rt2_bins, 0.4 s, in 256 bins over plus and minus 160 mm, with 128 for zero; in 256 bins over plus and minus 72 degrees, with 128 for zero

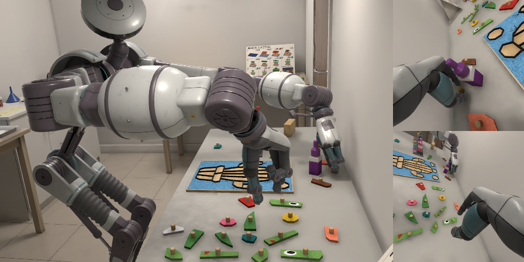R 743 -675 193, 0 0 -100, 62 78 0, 25, tips 21 26 154, 23 89 155, 9 54 93. L 951 -139 26, 20 4 -98, -19 98 0, 14, tips 21 -34 153, 23 -83 155, 8 -54 92. Base. Camera 766 -1417 557, -21 93 -29, 98 20 -8

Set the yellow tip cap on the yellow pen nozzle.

0 128 128 128 128 128 128 201 128 128 128 128 128 128 128 128 128 128 128 127 128 128 128 241 128 123 128 129 134 128 128 128 128 128 128 128
